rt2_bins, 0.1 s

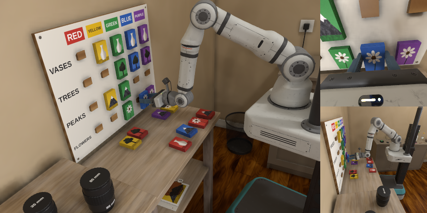R 658 258 874, 97 18 -17, 19 -98 0, 55. Camera -200 1028 1436, 62 -63 -47, -74 -66 -9

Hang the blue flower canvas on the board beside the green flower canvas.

0 134 129 128 128 128 128 129
